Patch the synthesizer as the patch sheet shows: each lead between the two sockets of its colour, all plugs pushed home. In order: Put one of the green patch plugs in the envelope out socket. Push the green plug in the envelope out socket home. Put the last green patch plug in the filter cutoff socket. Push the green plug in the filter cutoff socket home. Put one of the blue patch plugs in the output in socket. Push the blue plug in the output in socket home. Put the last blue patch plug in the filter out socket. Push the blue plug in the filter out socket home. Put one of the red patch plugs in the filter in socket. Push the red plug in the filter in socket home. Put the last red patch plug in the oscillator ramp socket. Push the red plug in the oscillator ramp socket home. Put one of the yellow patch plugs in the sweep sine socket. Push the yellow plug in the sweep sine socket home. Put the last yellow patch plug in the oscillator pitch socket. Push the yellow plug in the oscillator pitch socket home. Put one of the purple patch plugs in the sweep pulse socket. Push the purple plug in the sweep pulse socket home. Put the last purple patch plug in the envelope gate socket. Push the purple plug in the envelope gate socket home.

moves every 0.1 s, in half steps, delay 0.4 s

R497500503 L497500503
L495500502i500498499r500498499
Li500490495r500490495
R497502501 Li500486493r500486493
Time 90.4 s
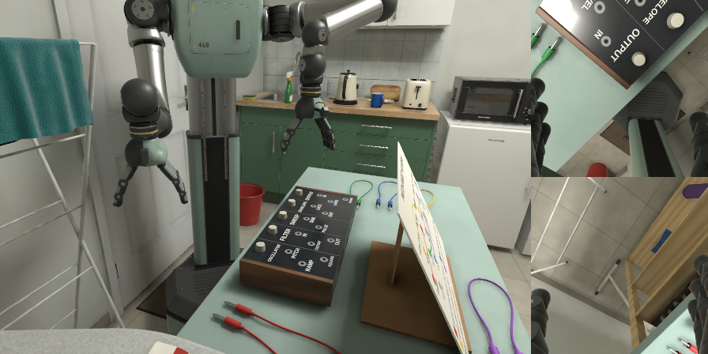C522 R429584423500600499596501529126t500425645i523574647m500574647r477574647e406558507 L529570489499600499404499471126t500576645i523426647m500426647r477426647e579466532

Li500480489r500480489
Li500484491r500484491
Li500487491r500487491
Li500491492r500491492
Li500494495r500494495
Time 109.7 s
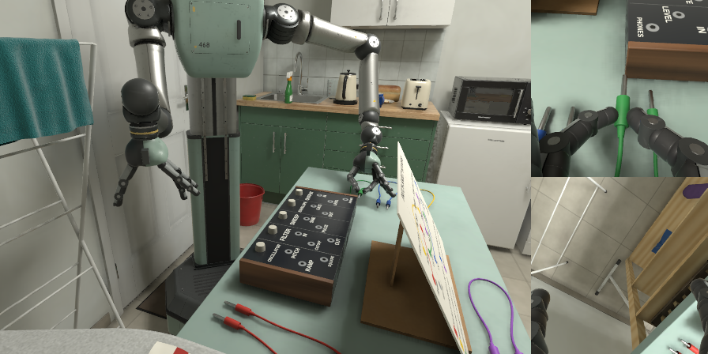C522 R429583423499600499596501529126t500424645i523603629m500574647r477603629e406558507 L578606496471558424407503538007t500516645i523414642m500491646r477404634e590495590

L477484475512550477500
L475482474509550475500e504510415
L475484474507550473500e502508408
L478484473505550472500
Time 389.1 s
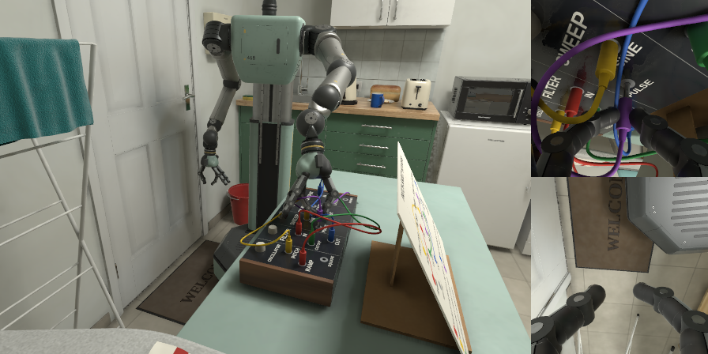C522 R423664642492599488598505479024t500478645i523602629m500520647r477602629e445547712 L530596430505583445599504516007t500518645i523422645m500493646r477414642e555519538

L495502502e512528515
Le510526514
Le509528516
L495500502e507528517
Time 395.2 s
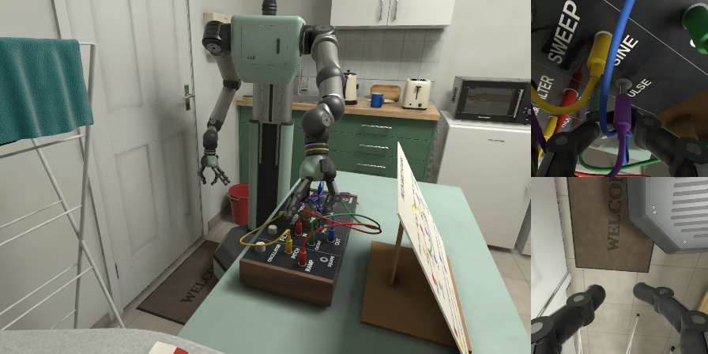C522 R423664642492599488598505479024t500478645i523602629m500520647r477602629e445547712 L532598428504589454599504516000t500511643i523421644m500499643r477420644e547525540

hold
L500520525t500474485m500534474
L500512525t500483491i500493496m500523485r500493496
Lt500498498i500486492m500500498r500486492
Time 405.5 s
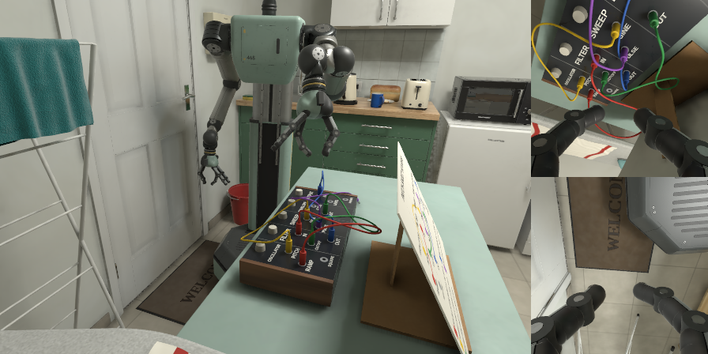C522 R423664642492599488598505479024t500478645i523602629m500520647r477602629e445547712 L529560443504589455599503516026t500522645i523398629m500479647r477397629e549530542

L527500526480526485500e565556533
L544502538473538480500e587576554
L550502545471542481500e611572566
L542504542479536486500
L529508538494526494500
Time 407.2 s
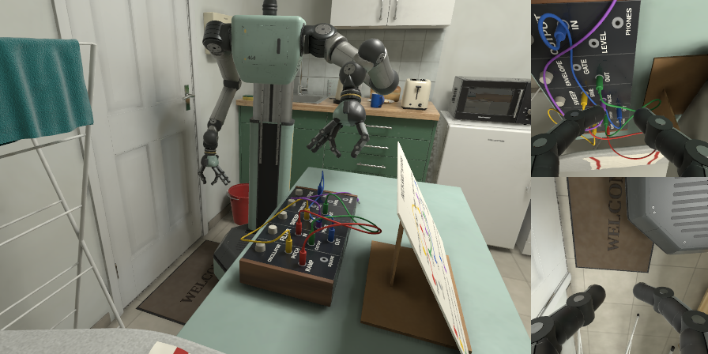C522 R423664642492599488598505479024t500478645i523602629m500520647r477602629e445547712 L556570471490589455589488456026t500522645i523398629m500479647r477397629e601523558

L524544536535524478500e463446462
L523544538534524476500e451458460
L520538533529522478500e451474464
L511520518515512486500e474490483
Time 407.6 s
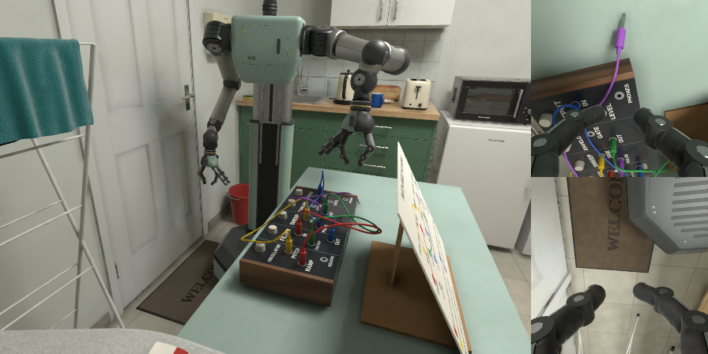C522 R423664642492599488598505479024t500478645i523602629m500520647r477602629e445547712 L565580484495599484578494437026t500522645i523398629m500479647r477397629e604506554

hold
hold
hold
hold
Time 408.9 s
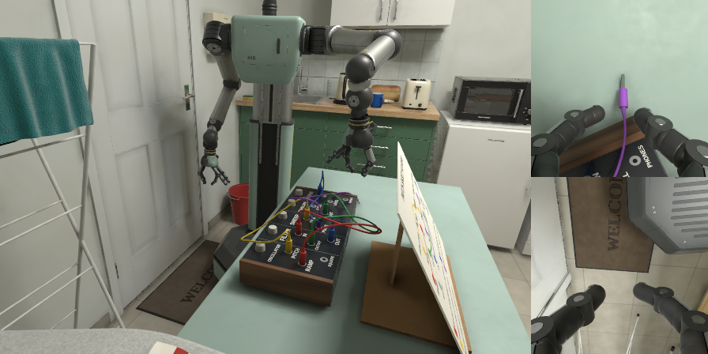C522 R423664642492599488598505479024t500478645i523602629m500520647r477602629e445547712 L571591492513599510563500423026t500522645i523398629m500479647r477397629e591495544

L485574482513488486500e393538461
L490562486508494490500e420542481
L498548499502496494500
L500538506
L499530508
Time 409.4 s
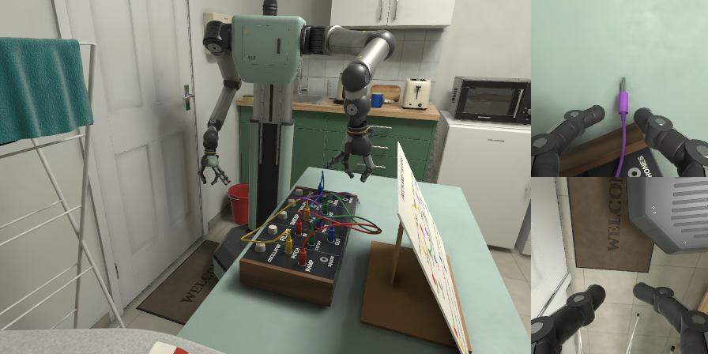C522 R423664642492599488598505479024t500478645i523602629m500520647r477602629e445547712 L570598490517597516567501426026t500522645i523398629m500479647r477397629e581497539

L498522506
L496512505
L496506505
hold
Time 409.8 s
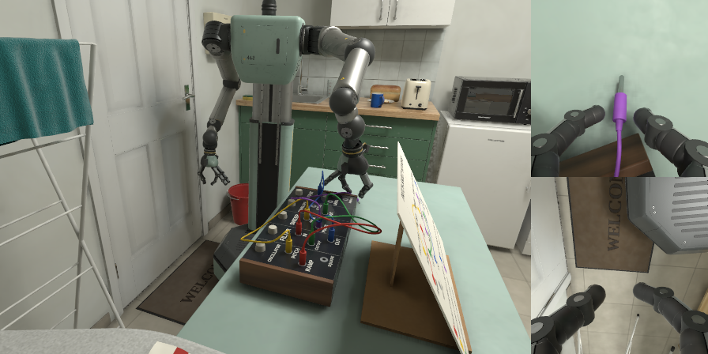C522 R423664642492599488598505479024t500478645i523602629m500520647r477602629e445547712 L570609488521596520570500428026t500522645i523398629m500479647r477397629e568503536

hold
hold
hold
hold
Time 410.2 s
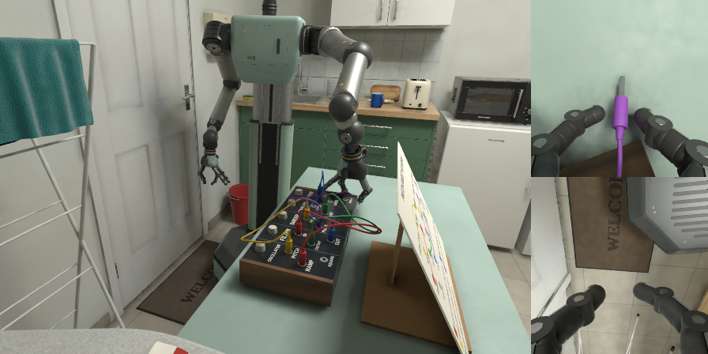C522 R423664642492599488598505479024t500478645i523602629m500520647r477602629e445547712 L570613488521596520570500428026t500522645i523398629m500479647r477397629e566506536

L500498506
hold
hold
hold
Lt500497500m500504500
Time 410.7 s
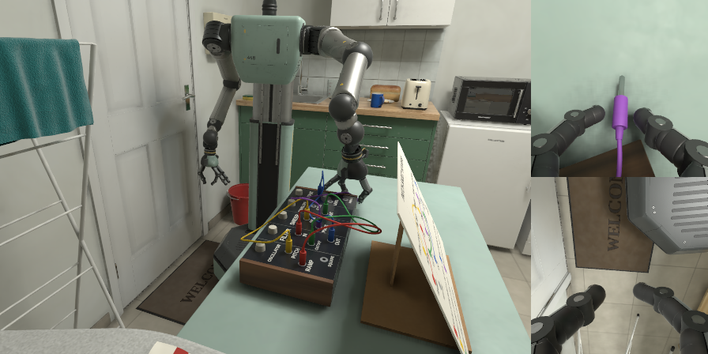C522 R423664642492599488598505479024t500478645i523602629m500520647r477602629e445547712 L570612488521596520570500428026t500522645i523398629m500479647r477397629e566506536

L497502508t500495500m500506500
Lt500495500m500506500
Lt500495500m500506500
Lt500495500m500506500
Lt500495500m500506500
Lt500495500m500504499
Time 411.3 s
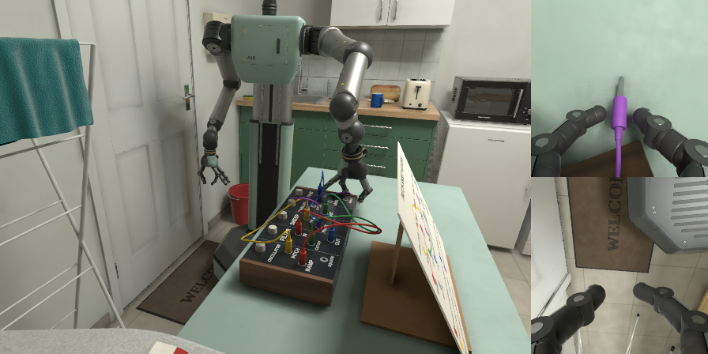C522 R423664642492599488598505479024t500478645i523602629m500520647r477602629e445547712 L570612488521596520570500428021t500521645i523398629m500481647r477397629e567506536

Lt500497499m500506497r500501501
Lt500494497i500505504m500512494r500505504
Lt500492496i500506505m500516493r500506505
Li500506505r500506505
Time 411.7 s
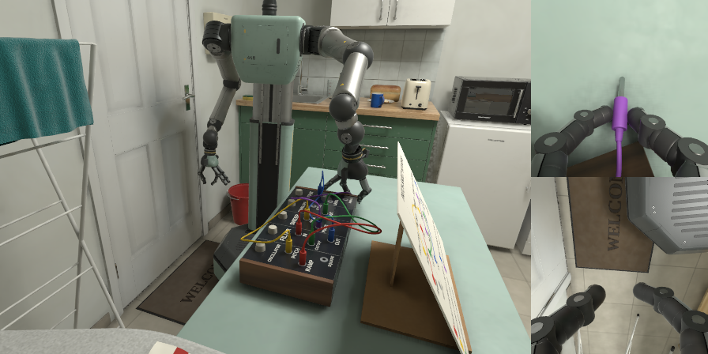C522 R423664642492599488598505479024t500478645i523602629m500520647r477602629e445547712 L570613488521596520570500428011t500516645i523398629m500487648r477397629e567506536

L498496506t500489495i500506505m500518492r500506505
L498482506i500506505m500518492r500506505
L498462506t500488495i500507505r500507505
L496434505499502502500i500507504m500519492r500507504
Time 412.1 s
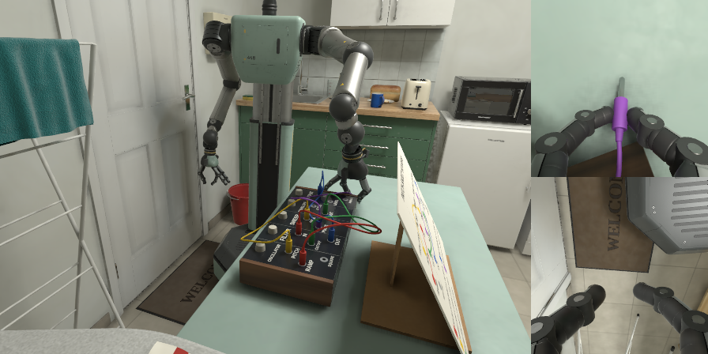C522 R423664642492599488598505479024t500478645i523602629m500520647r477602629e445547712 L570613488521596520570500428009t500515645i523401632m500488647r477401632e567506536

L494412506497502503500r500506504e550434509
L492404506494500506500i500506503r500506504e559424512
L485408501490494511500i500507504r500507504e562432522
L471430492486480516500i500507504r500504502e563456526
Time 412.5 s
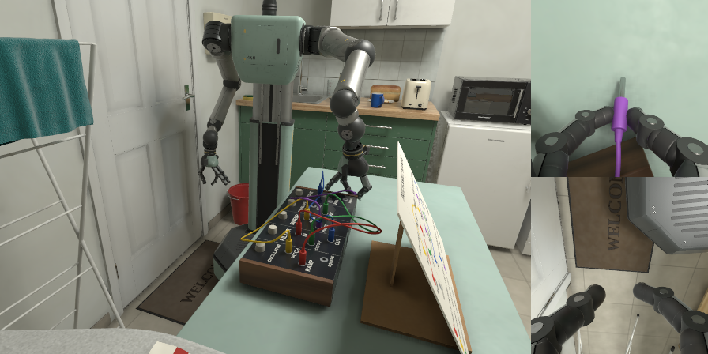C522 R423664642492599488598505479024t500478645i523602629m500520647r477602629e445547712 L570609488521596520570500428008t500514644i523407637m500488647r477407637e569503536

L460454480481468519500i500506503
L454470474476460519500i500504502r500502500
L453476471473456518500
L452478473471454515500i500502501r500503501
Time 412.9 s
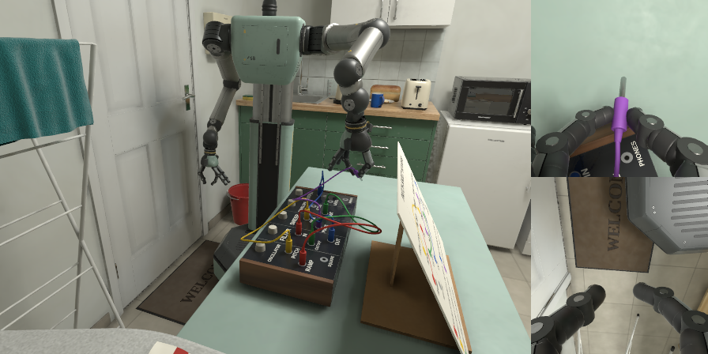C522 R423664642492599488598505479024t500478645i523602629m500520647r477602629e445547712 L568588488515598514570499429008t500514644i523415642m500488647r477415642e579486539

L450476472470454513500r500503502
L448478472469454510500
L449480470470454507500
L447480469471452505500
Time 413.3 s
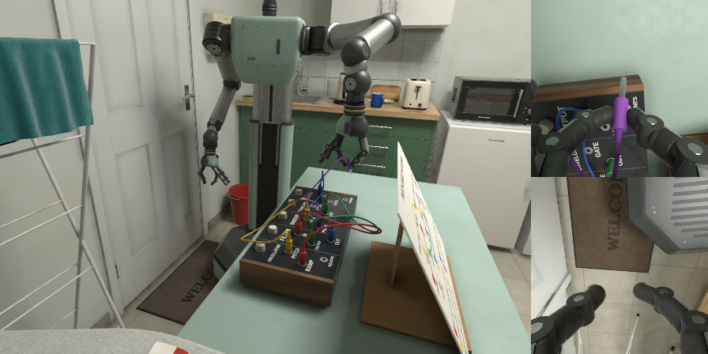C522 R423664642492599488598505479024t500478645i523602629m500520647r477602629e445547712 L559580481500600499587500451008t500514644i523421645m500488647r477419644e589483543

L445482468472450501500
L450484468473450497500
L448482467472450495500e458500481
L450484468473452493500
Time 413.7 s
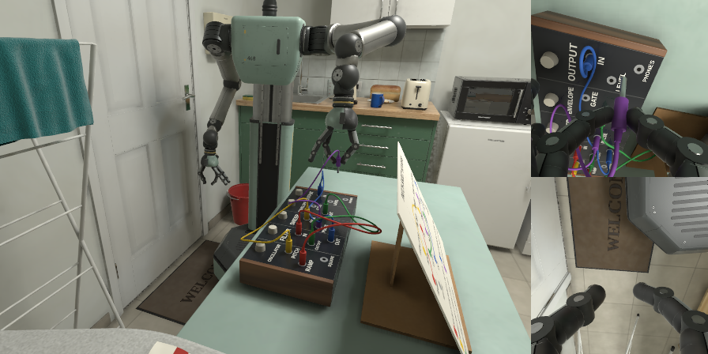C522 R423664642492599488598505479024t500478645i523602629m500520647r477602629e445547712 L549575474497597476599500485008t500514644i523422645m500488647r477422645e593484545

L453494471475456491500
L462526481482464492500
L474556489487476494500
L488580498
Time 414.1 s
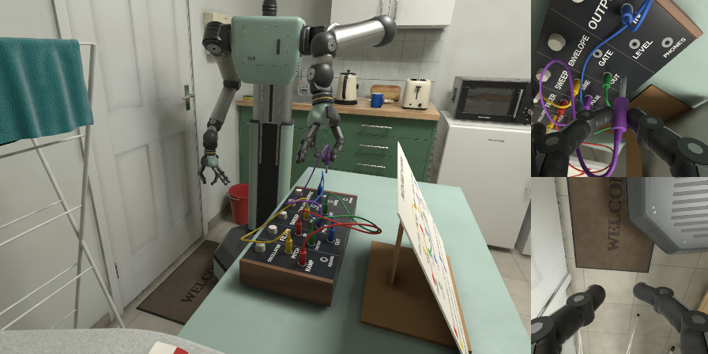C522 R423664642492599488598505479024t500478645i523602629m500520647r477602629e445547712 L539571466510590457597500523008t500514644i523422645m500488647r477422646e581484539

L497586503
L500570506498500499500
L498546506e526522505
L496522505e526508505
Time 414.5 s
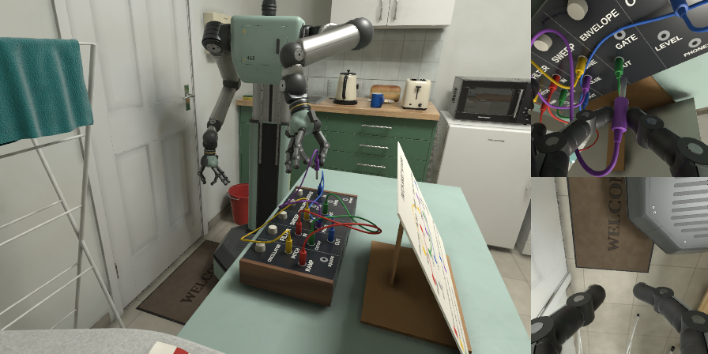C522 R423664642492599488598505479024t500478645i523602629m500520647r477602629e445547712 L531576461527583451588499548008t500514644i523422645m500488647r477422646e563489534

L495506502
hold
hold
hold
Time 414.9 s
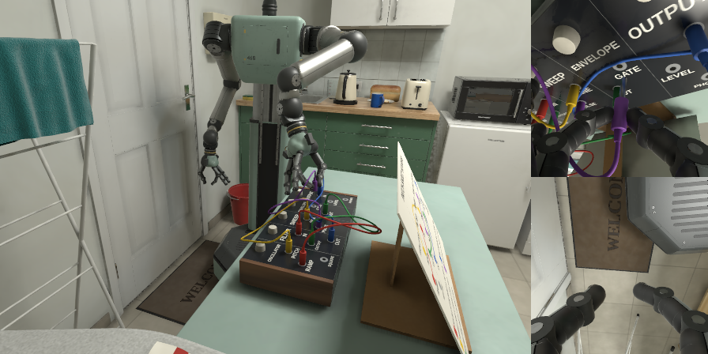C522 R423664642492599488598505479024t500478645i523602629m500520647r477602629e445547712 L531590461529582450587499549008t500514644i523422645m500488647r477422646e560498534

hold
hold
L496500501
hold
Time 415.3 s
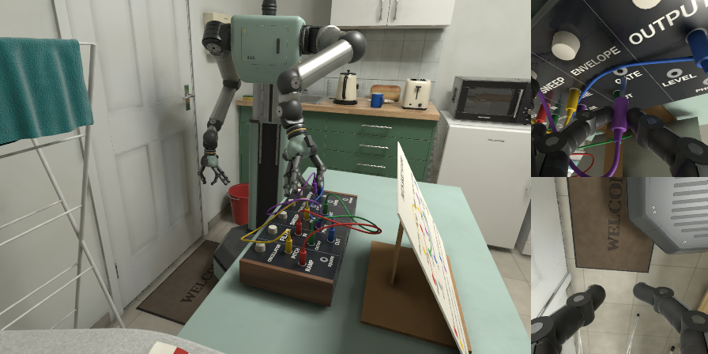C522 R423664642492599488598505479024t500478645i523602629m500520647r477602629e445547712 L531591461528582450587500549008t500514644i523422645m500488647r477422646e559498534

hold
L501506496504500508500
L503510492506500515500
L503510492
L499510497501500504500
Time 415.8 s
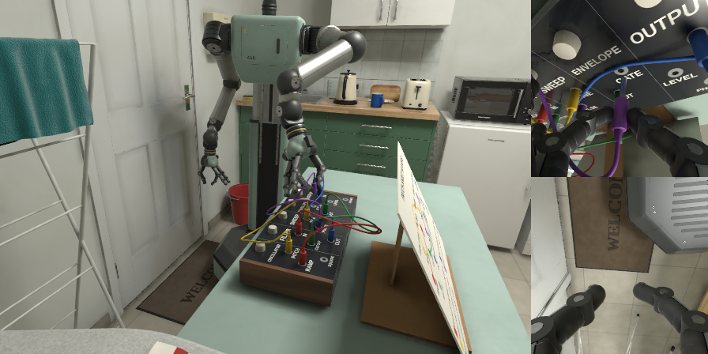C522 R423664642492599488598505479024t500478645i523602629m500520647r477602629e445547712 L530591461528582450587500549008t500514644i523422645m500488647r477422646e559498534

L495510502
L497512503
L497514503
L499514502
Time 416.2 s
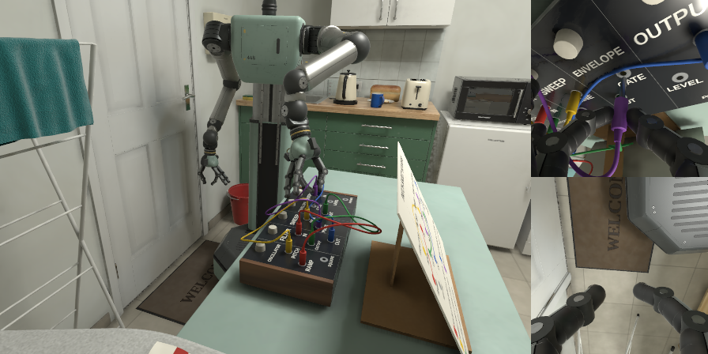C522 R423664642492599488598505479024t500478645i523602629m500520647r477602629e445547712 L531593459523585452587504549008t500514644i523422645m500488647r477422646e562498534

hold
hold
L497502503
hold
